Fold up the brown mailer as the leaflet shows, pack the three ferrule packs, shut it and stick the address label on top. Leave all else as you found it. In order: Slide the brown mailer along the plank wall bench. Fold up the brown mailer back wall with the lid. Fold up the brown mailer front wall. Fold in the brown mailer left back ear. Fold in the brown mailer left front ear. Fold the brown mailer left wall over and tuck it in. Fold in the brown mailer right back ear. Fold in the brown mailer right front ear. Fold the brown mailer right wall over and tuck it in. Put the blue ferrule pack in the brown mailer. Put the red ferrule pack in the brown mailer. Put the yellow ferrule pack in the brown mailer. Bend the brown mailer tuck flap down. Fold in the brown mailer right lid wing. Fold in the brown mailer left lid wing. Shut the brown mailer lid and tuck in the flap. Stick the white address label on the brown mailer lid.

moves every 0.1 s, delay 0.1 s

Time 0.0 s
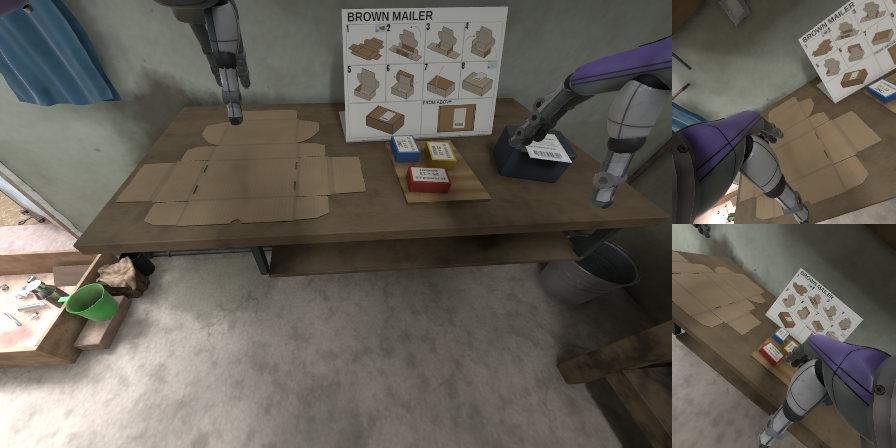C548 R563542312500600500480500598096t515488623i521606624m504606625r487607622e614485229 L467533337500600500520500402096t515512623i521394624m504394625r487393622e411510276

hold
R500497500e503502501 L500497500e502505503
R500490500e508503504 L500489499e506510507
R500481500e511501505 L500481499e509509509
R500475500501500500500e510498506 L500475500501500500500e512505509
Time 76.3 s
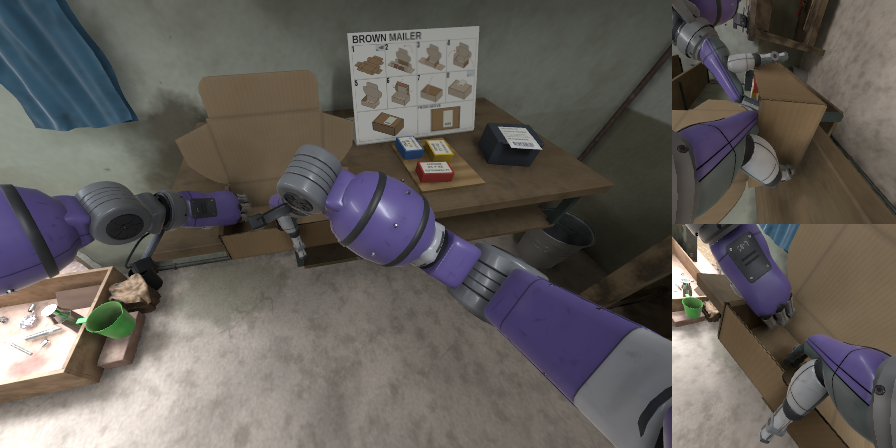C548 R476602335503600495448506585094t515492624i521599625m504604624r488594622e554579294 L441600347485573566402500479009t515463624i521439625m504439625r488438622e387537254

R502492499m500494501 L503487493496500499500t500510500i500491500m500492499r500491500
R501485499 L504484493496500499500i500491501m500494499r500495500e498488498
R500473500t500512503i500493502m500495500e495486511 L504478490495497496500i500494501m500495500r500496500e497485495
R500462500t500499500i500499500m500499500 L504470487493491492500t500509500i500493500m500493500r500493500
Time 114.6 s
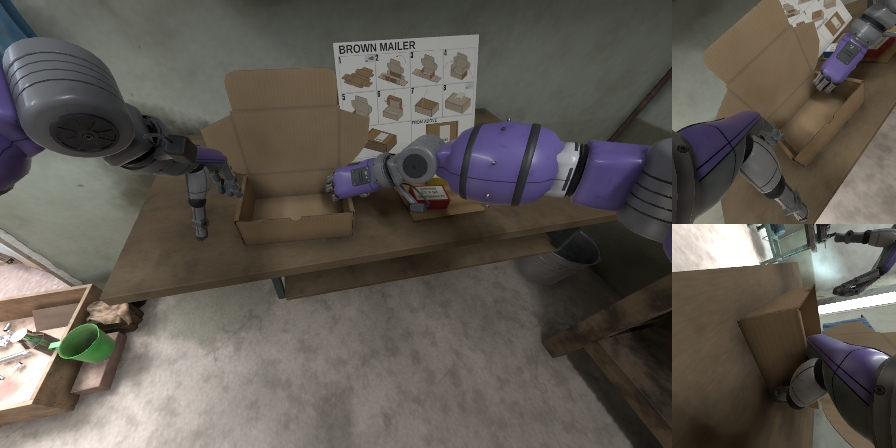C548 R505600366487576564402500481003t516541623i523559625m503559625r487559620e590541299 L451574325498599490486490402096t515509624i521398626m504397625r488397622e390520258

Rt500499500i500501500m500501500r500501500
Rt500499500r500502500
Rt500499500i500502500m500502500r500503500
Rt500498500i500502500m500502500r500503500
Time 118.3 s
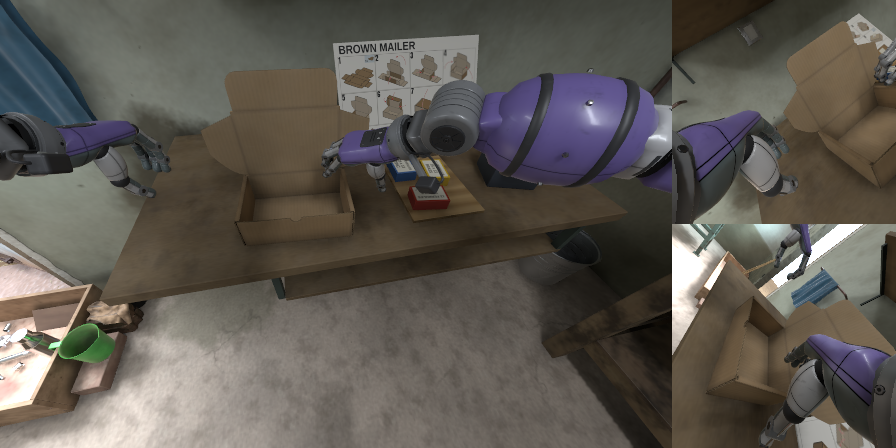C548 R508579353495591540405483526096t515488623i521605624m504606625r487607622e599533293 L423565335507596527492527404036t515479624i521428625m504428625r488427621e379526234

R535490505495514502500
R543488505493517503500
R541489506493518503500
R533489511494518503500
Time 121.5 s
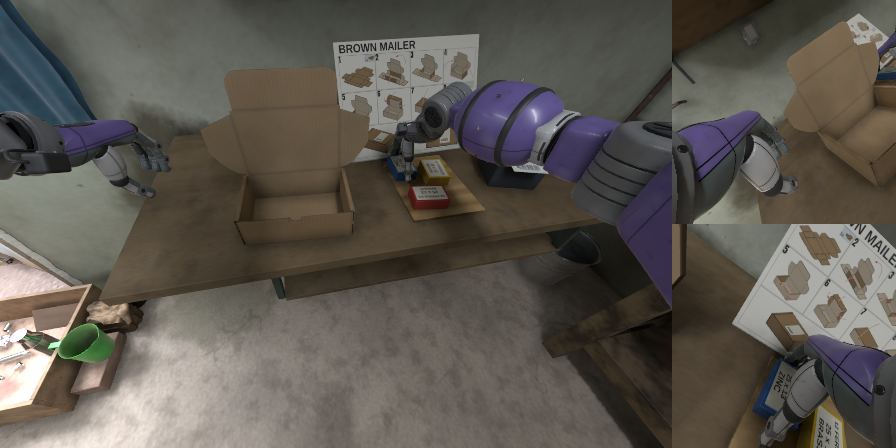C548 R542599394500600500482500598096t515488623i521605625m504606625r487607622e581540304 L423565335507596527492527404036t515479624i521428625m504428625r488427621e379526234

Rt500507501i500497501m500497500r500497500
Rt500513501i500492501m500492500r500491500
Rt500515501i500488501m500488500r500489500
Rt500513500i500495500m500488500r500489500
Rt500499500i500507498m500488500r500489500
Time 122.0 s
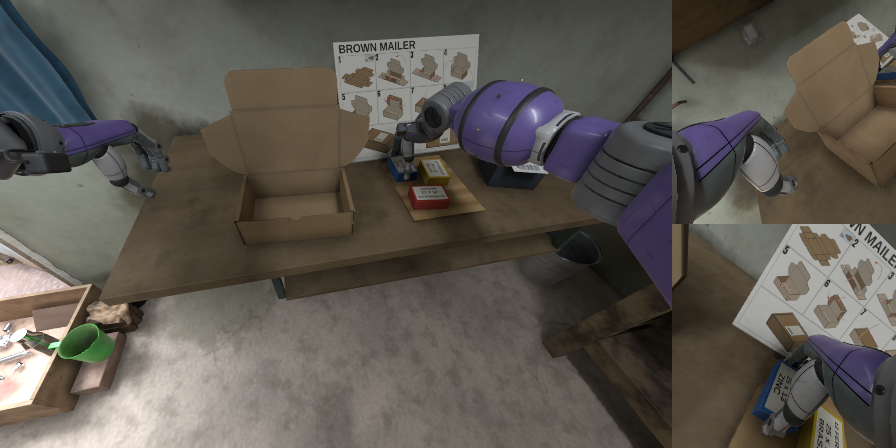C548 R542599394500600500482500598084t515499624i521597627m504598625r487599622e581540304 L423565335507596527492527404036t515479624i521428625m504428625r488427621e379526234

Rt500503500i500504499m500500499r500497500
Rt500512501i500496501m500499500r501500500
Rt500525500i500488502m500499500r501500500
Rt500527499i500488502m500494500
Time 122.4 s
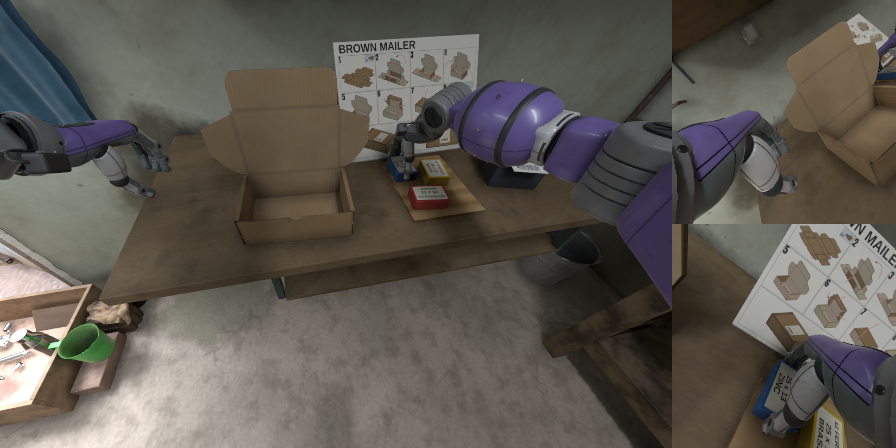C548 R542599394500600500482500598081t516500624i521598626m504594625r487594622e581540304 L423565335507596527492527404036t515479624i521428625m504428625r488427621e379526234

Rt499523499m500492500
Rm500491500
Rr500496500
hold
R500496500
R499477499e504486500
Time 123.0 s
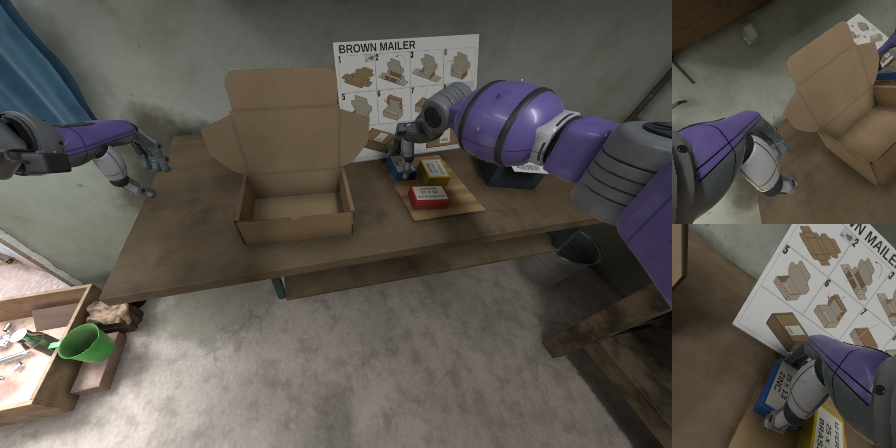C548 R542599394500600500482500598077t515504625i521596626m504595625r487595621e581540304 L423565335507596527492527404036t515479624i521428625m504428625r488427621e379526234

R496455498e506478499
R486447491500501500500e505475500
R477454482e505478499
R477466471e513483493
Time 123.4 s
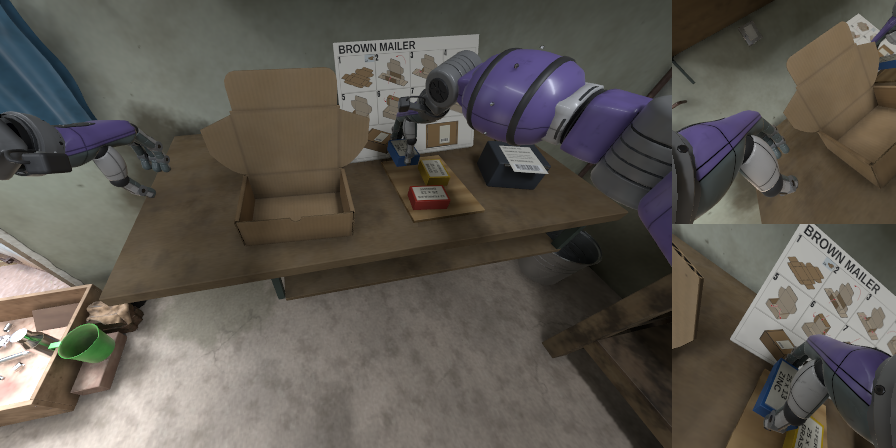C548 R540584393500600500483500599077t515503625i521596626m504595625r487595621e583533304 L423565335507596527492527404036t515479624i521428625m504428625r488427621e378526234

R483476461500501500500e520488489
R491488451e528493483
R495494444499501500500
R497497442499501500500
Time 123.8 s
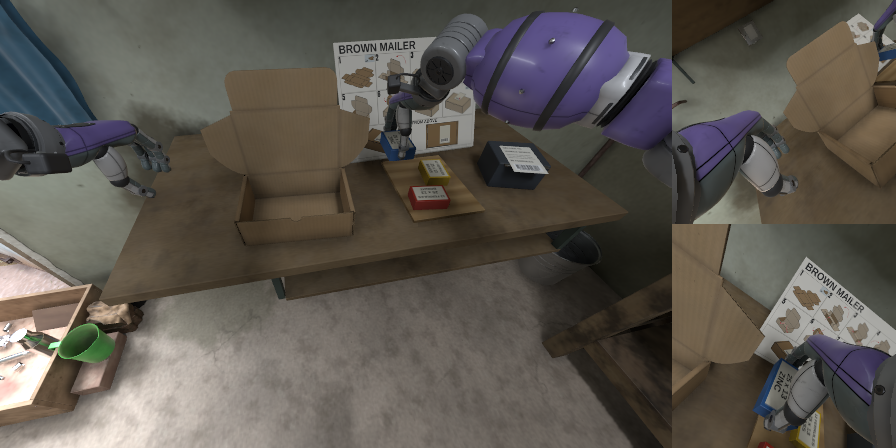C548 R532573377500600501484499599077t515504625i521596626m504595625r487595621e591527300 L423565335507596527492527404036t515479624i521428625m504428625r488427621e379526234

R493496447499501500500
R475498463499501500500t498522499m501492500r501495501
R455500484e473496520
R443502493e459495528
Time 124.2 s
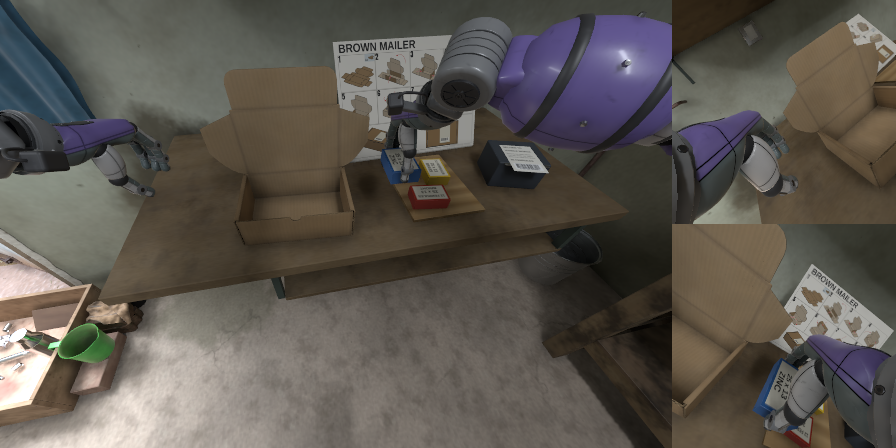C548 R525572355500600501486499599077t515503625i521596626m504595625r487596622e594527298 L423564335507596527492527404036t515479624i521428625m504428625r488427621e378526234

R442501496e457497526
R441500495t500523499i499491501r500496500e451499525
R442499495e450497521
R444500495e449498517
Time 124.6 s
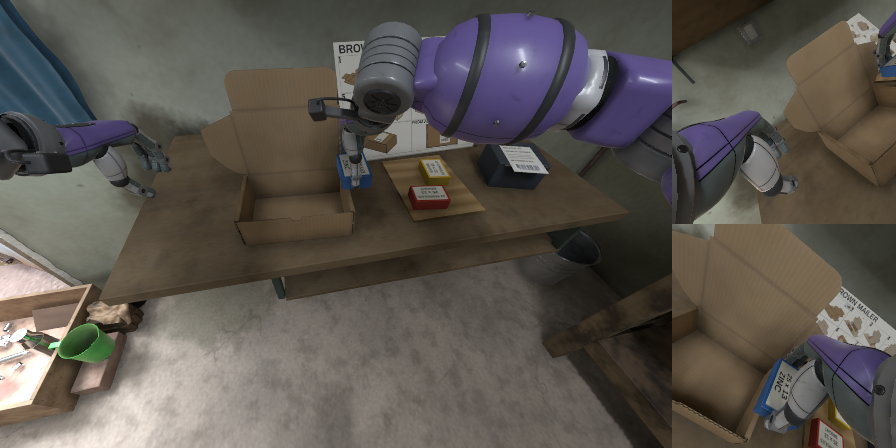C548 R501573353500600500486500599077t514503625i521596626m504595625r488596622e574526308 L423565335507596527492527404036t515479624i521428625m504428625r488427621e379526234

R442500495500500500500e446500514
R443501495e446501510
R443501495e445501506
R448509498e448503502
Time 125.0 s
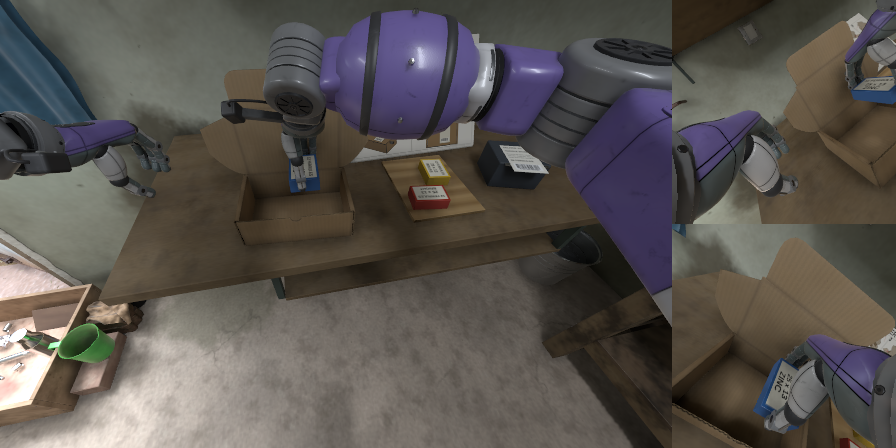C548 R479573351500600499486501599077t514504625i521596626m504595625r487596622e557525311 L423565335507596527492527404036t515479624i521428625m504428625r488427621e379526234

R454516500e453507499
R472514501
hold
hold
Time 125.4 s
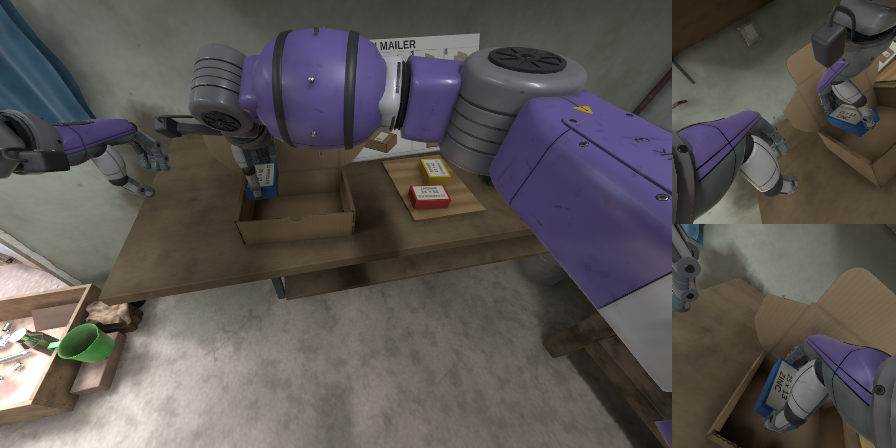C548 R461577350501600499486501599077t514504625i521596626m504595625r487596622e539527311 L423565335507596527492527404036t515479624i521428625m504428625r488427621e379526234

hold
R500500500
hold
R500511500
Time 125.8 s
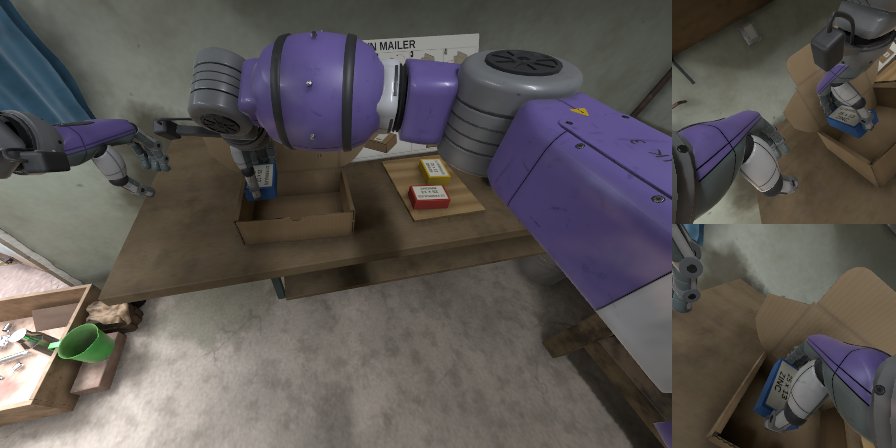C548 R461578351500600500486500599077t514504625i521596626m504595625r487596622e539528311 L423565335507596527492527404036t515479624i521428625m504428625r488427621e379526234

R501530501
R501543501
R501547500e498523498
R500538500e497517498
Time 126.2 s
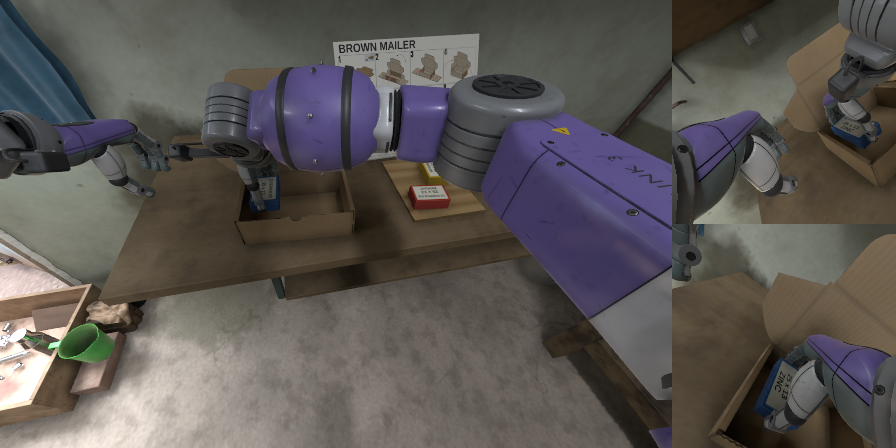C548 R461588351500600499486501599077t514504625i521596626m504595625r487596622e538534311 L423565335507596527492527404036t515479624i521428625m504428625r488427621e379526234

R500526499
R500515499
hold
R500501500
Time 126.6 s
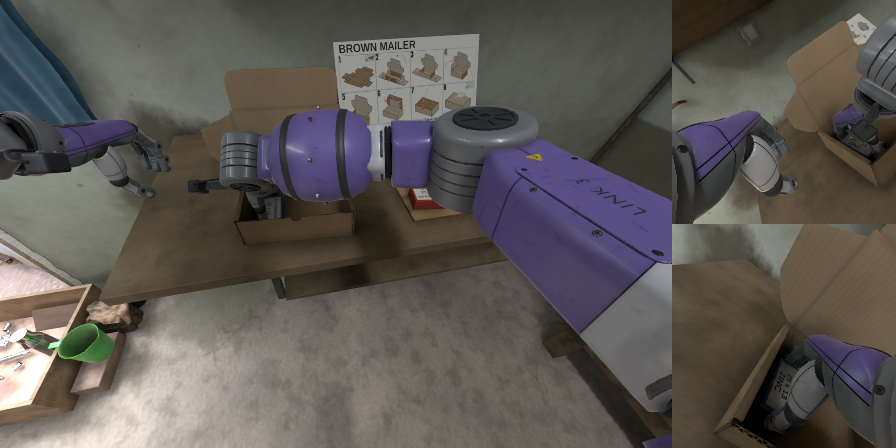C548 R461601351500600500486500599077t514504625i521596626m504595625r487596622e538540310 L423565335507596527492527404036t515479624i521428625m504428625r488427621e379526234

hold
Rt501522499r500495501
Rt500511500i500496501m500496500r500497500
Rt499500500i500499500m500499500r501500500
Rt500499500i500501500m500501500r500501500
Rt500499500i500502500m500502500r500502500
R500501500500501500500t500499500i500502500m500503500r500503500
Rt500498500i500502500m500503500r500503500
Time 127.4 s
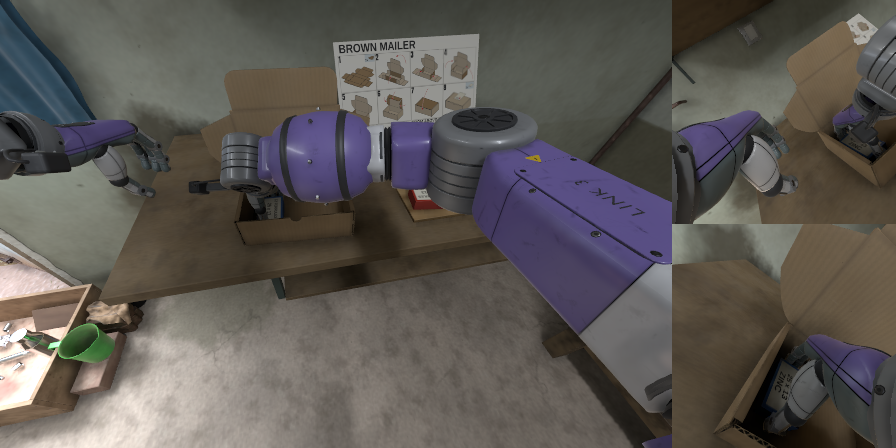C548 R461601351500600500486500599082t514501624i521598626m504597625r487597622e538540310 L423565335507596527492527404036t515479624i521428625m504428625r488427621e379526234

Rt500491500i500506499m500506500r500506500
Ri500507498m500504500
Rt501494499r500503500
hold
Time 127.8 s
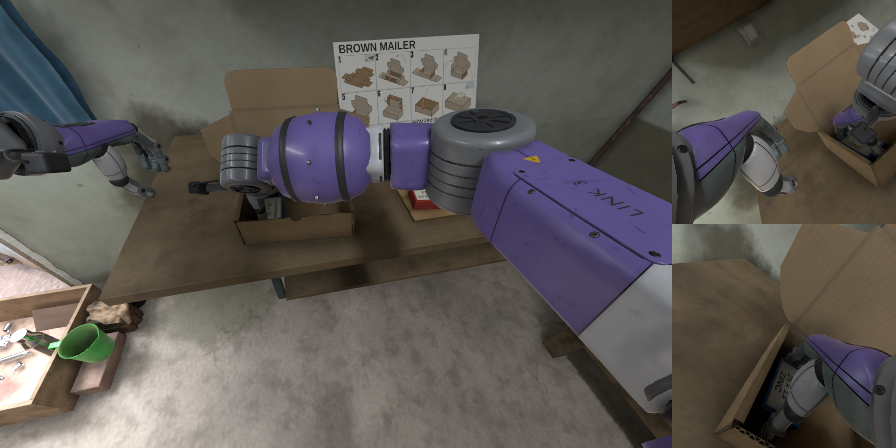C548 R461601351500600500487500599095t514493624i521603625m504602625r487603622e537540310 L423565335507596527492527404036t515479624i521428625m504428625r488427621e379526234

R500487500i500501500
R500465500t500499500i500498501
R503449500t500496499i500499500m500504500r500503500e507472503
R507447498e511470502
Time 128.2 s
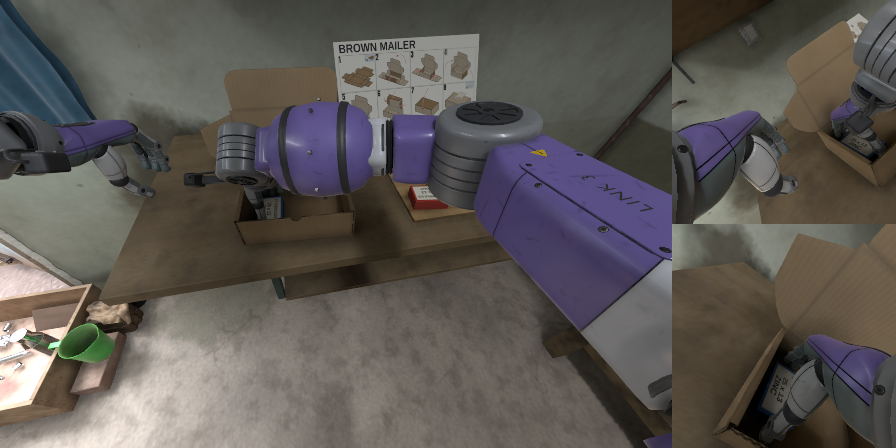C548 R461592351500600500487500599096t515491624i521605624m504603625r487604622e539534311 L423565335507596527492527404036t515479624i521428625m504428625r488427621e379526234

R519454498i500502499e520474502
R534466497500501500500i500504499r500501500e535480501
R547480498500505500500
R553490502500509500500
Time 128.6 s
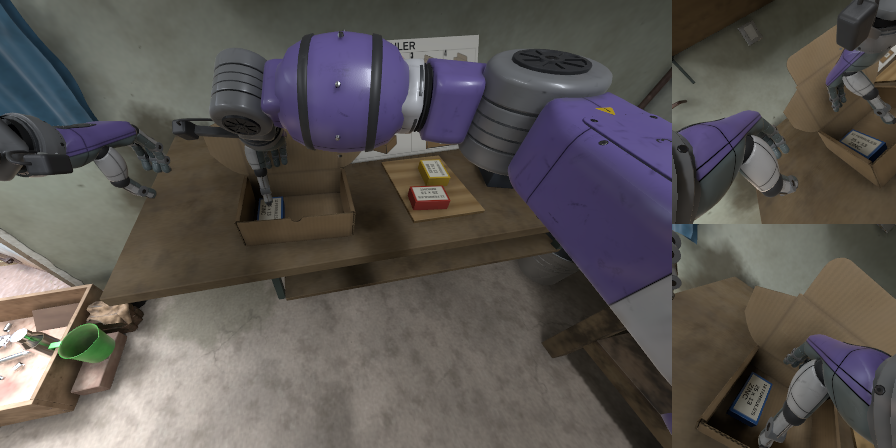C548 R469576350500600500488500599096t515488623i521602625m504606625r487607622e547527312 L423566335507596527492527404036t515479624i521428625m504428625r488427621e379526234

R556498505499512499500
R557500506499514499500e541500493
R556500506499514500500e539499491
R556500506500513500500e540498488
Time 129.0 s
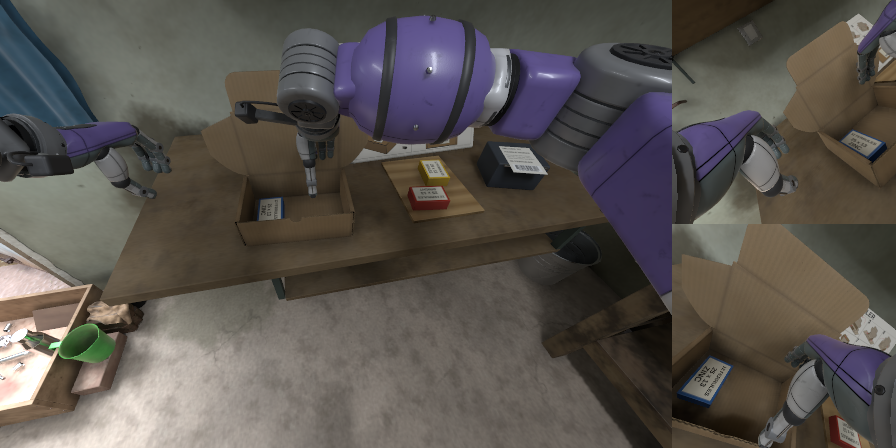C548 R492573352500600500504500600096t515488623i521606624m504606625r487607622e566526310 L423566335507596527492527404036t515479624i521428625m504428625r488427621e379526234

R557500506500513500500
R557500506499513499500
R553500505499513499500
R550499506500514500500e529499484
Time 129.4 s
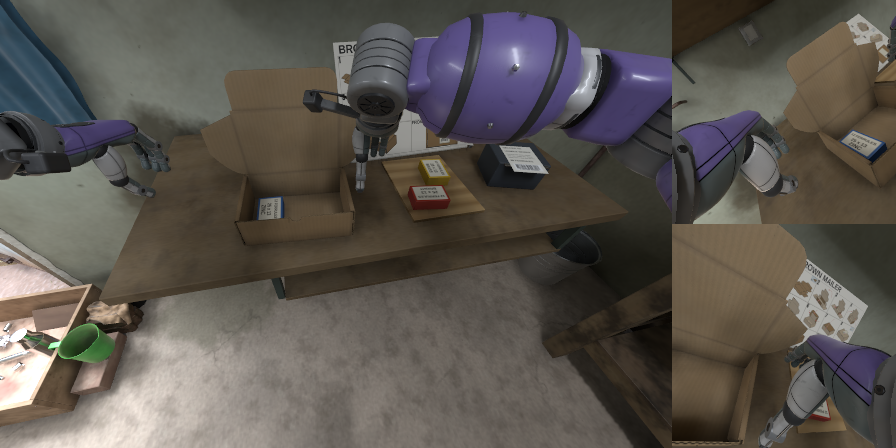C548 R516573354500600500523500597096t515488623i521606624m504606625r487607622e582526304 L423565335507596527492527404036t515479624i521428625m504428625r488427621e378526234

R541498506500516500500
R523496505500517499500
R509496505500519499500
R504495506500519499500
